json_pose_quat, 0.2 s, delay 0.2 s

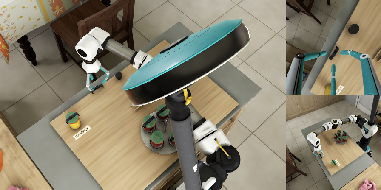R 812 -101 80, 0 0 -100, -100 5 0, 56, tips 0 -34 199, 30 17 200, -29 17 199. Base. Camera 35 276 1461, 36 -32 -88, -67 -74 0
{"arm": {"position": [0.812, -0.101, 0.080], "rotation": [0.001, 0.690, -0.724, -0.001], "gripper": 0.056, "thumb": [0.000, -0.034, 0.199], "index": [0.030, 0.017, 0.200], "middle": [-0.029, 0.017, 0.199]}, "base": [0.000, 0.000, 0.000]}

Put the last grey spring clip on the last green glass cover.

{"arm": {"position": [0.810, -0.099, 0.077], "rotation": [0.000, 0.687, -0.727, 0.001], "gripper": 0.053, "thumb": [0.000, -0.032, 0.199], "index": [0.028, 0.016, 0.200], "middle": [-0.028, 0.016, 0.199]}}
